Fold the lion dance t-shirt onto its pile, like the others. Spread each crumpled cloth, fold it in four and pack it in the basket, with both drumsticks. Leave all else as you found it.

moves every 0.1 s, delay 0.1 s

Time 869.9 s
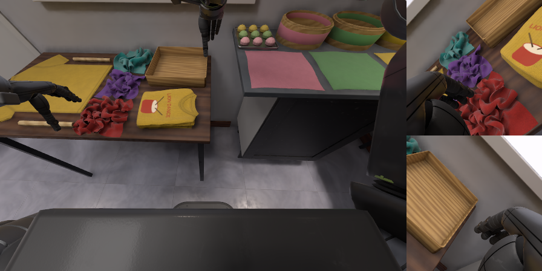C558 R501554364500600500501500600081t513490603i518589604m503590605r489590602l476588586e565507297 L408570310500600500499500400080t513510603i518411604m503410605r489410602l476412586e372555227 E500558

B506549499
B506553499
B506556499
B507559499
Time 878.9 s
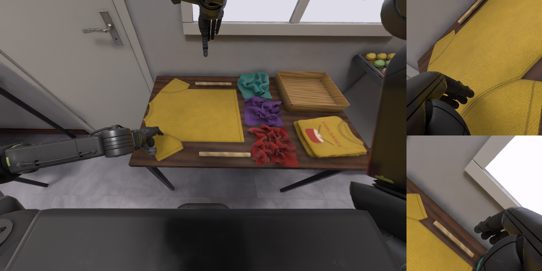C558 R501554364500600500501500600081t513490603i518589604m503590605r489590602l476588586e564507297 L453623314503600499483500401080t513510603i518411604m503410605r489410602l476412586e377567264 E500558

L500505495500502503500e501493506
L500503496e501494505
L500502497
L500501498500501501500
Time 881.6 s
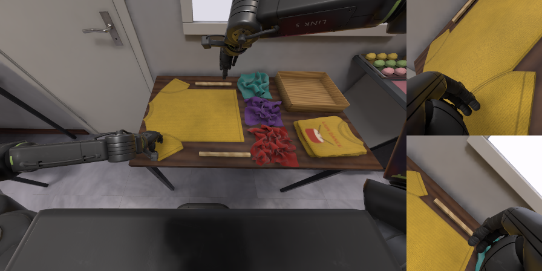C558 R517571356500600501499499600040t513514605i518566606m503566605r490564602l477567592e583511293 L453626312500600500481500402038t513483604i518434605m503432605r490433602l477431592e377565266 E500558

R531550474t501515496i500489498m500493499 L501503499i500499500
R528551474t500498500i500499500m500499500e529528497 L501503499
R526552474i500503501m500500501e528535499 L501503499
R523552474e527540500 L501503499
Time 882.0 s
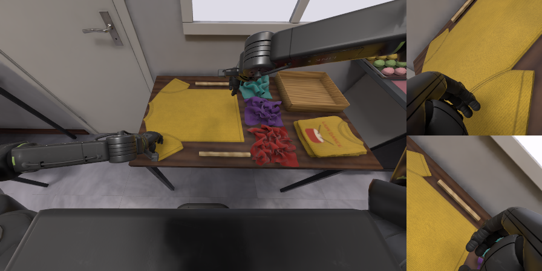C558 R527586348500600500499500600019t513527603i518556604m503560604r490563602l477565592e592517291 L453627312500600500481500402039t512486604i518435605m503434605r490433602l477432592e377566267 E500558

R521553474e528545499
R520552475e522544499 L501502499
R518552475e519541498 L500502499501500500500
R515550476e517542497 L500503499
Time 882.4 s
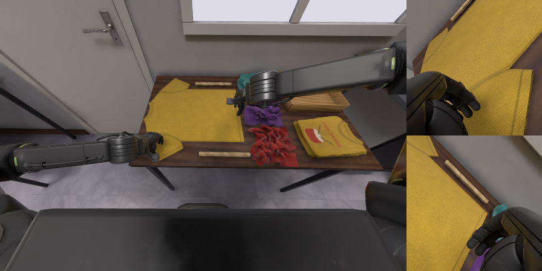C558 R534604340500600500498500600032t513517604i518562606m503562605r490563602l477564592e600530291 L453628312500600500481500402040t512487604i518434605m503434605r490433602l477432592e378566267 E500558

R513548477e515541496 L500503499
R511544479
R510541481 L501502499
R508536483e508529496
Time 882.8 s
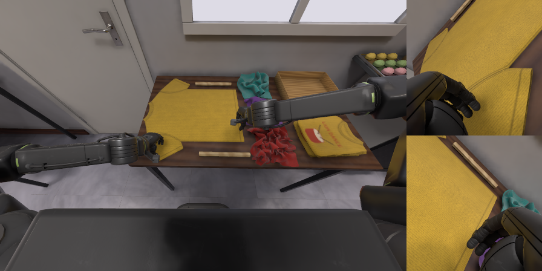C558 R538617334500600500498500600032t513517604i518562606m503562605r490563602l477564592e604542290 L453629312500600500481500402040t512487604i518434605m503434605r490433602l477432592e378567267 E500558

R506531485e507529496 L500501499
R503521490e506523495 L500501499
R502512494e503515497
hold
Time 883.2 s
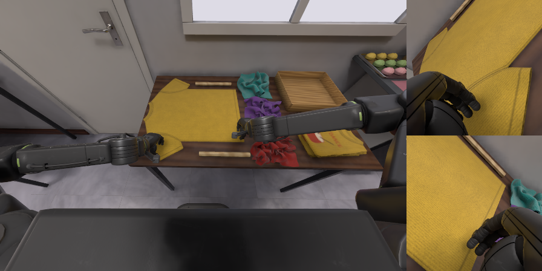C558 R540628329500600500498500600032t513517604i518562606m503562605r490563602l477564592e607550288 L453630312500600500481500402040t512487604i518434605m503434605r490433602l477432592e378567267 E500558

hold
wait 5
R500499498
hold
hold
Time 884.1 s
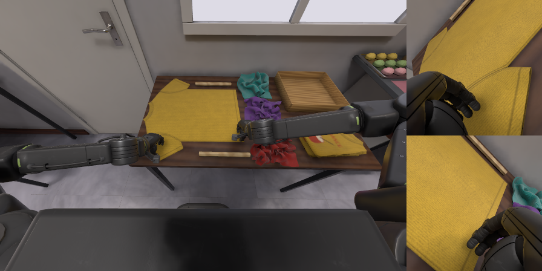C558 R541630328500600500498500600032t513517604i518562606m503562605r490563602l477564592e607552288 L453630312500600500481500402040t512487604i518434605m503434605r490433602l477432592e378567267 E500558

hold
hold
R500502500501500500500 L500502499501500500500
R499504501502500500500 L500504498
R498507502503500500500 L500507498502500500500
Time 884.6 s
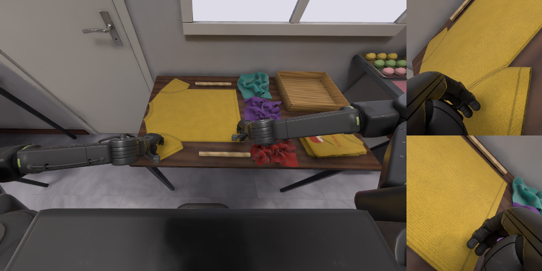C558 R540630328500600500498500600032t513517604i518562606m503562605r490563602l477564592e607552288 L453630312500600501481501402040t512487604i518434605m503434605r490433602l477432592e378567267 E500558

R498508502504500500500 L500509497503500499500
R498509502504500500500 L500509497504499499500
R498508502504500500500 L500508497
L500505498
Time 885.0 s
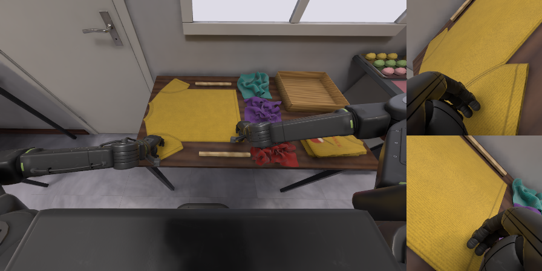C558 R540633329500600504498496600032t513517604i518562606m503562605r490563602l477564592e606554289 L453633311501600504481504402040t512487604i518434605m503434605r490433602l477432592e378568266 E500558

L500503499501500500500
R500501500
hold
hold
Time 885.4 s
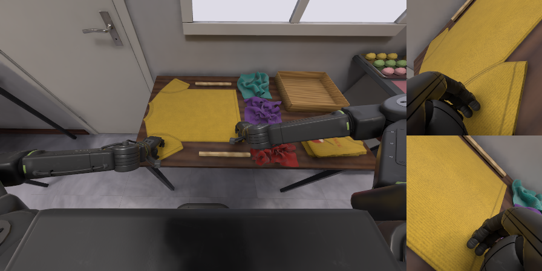C558 R540634330500600505499495600032t513517604i518562606m503562605r490563602l477564592e606556289 L453634311501600505481505402040t512487604i518434605m503434605r490433602l477432592e378569266 E500558

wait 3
R500500499 L500500499
R500501499 L500502499
R500502499
R500503499 L501503499
R500503499 L501503499
R500503499 L500503500
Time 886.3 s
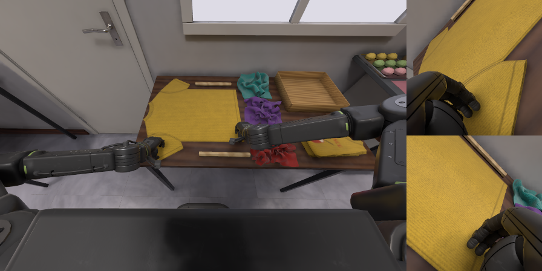C558 R540635330500600506499494600032t513517604i518562606m503562605r490563602l477564592e605556289 L453635311501600505481505402040t512487604i518434605m503434605r490433602l477432592e378570266 E500558

R500503499 L500503500
R500503499 L500503499
R500503500 L500503499t500500501
R500503500 L500503499
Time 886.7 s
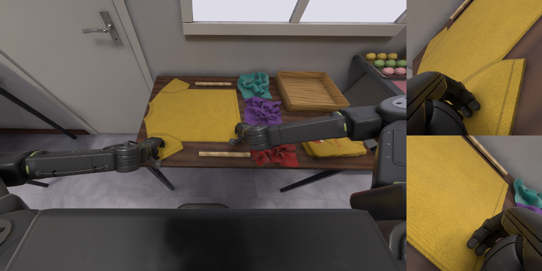C558 R540636330500600506499494600032t513517604i518562606m503562605r490563602l477564592e605557290 L453636312501600505481505402040t512487604i518434605m503434605r490433602l477432592e378570266 E500558

Lt501500501
hold
hold
Rt500504501i500494500m500495500r500495500l500497500 Lt501495500i500505500m500505500r500505500l500505500
R501502501 L500503501
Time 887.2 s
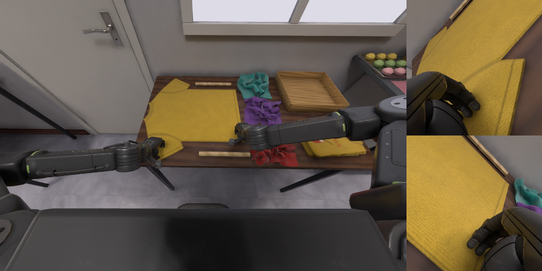C558 R539636330500600505498495600032t513517604i518562606m503562605r490563602l477564592e605557290 L453636312501600504481504402039t512486605i518434605m503434605r490433602l477432592e378570267 E500558

R501502502i500494500m500495500r500495500l500497500 L500502502i500505500m500505500r500505500l500505500
R501502503t500506500i500494500m500495500r500495500l500496500 L500502504i500505500m500505500r500505500l500505500
R501502504t500507500i500494500m500495500r500495500 L501501504t501495500i500505500m500505500r500505500l500505500
Rt500508499i500494500m500494500r500494500l500495500 L501502504i500505500m500505500r500505500l500505500
